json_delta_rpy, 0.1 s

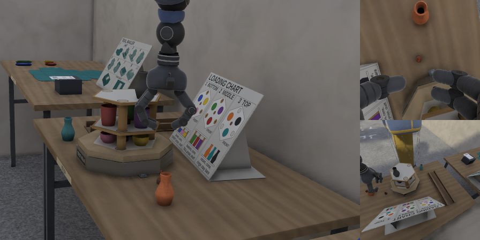R 661 -436 168, -1 0 -100, -93 36 1, 39, tips 0 -33 159, 15 28 160, -15 29 160. Base. Camera 151 -1544 507, 44 86 -25, 90 -44 7

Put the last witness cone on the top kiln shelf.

{"arm": {"position": {"x": 0.1, "y": -1.1, "z": -18.1}, "rotation": {"roll": 0.2, "pitch": 0.1, "yaw": 2.5}, "thumb": {"thumb_x": 0.0, "thumb_y": -2.7, "thumb_z": 1.8}, "index": {"index_x": 0.0, "index_y": -1.2, "index_z": -0.4}, "middle": {"middle_x": 0.0, "middle_y": -1.2, "middle_z": -0.4}}}
